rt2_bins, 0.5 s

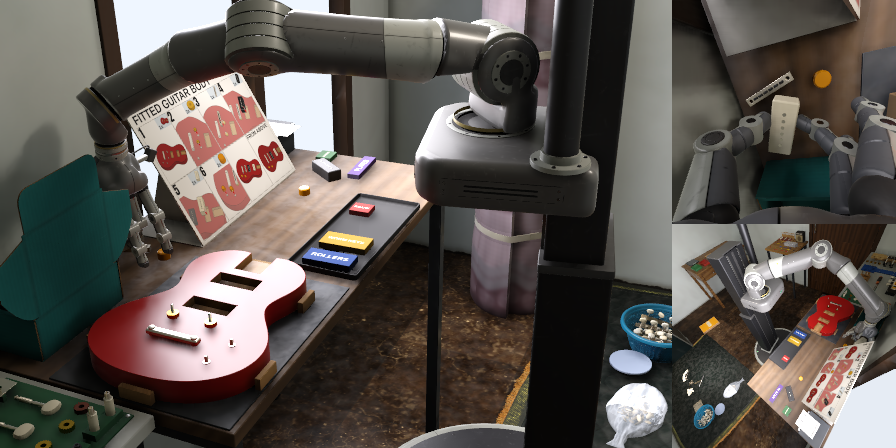R 760 40 63, 7 -9 -99, -90 42 -10, 29, tips 0 -28 175, 30 96 176, 0 25 178, -30 96 176. Base. Camera -62 1448 855, 24 -86 -45, -97 -25 -3

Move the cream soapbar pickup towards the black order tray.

0 117 122 136 129 124 138 230 128 128 128 128 128 128 128 128 128 128 128 128 128 128 128
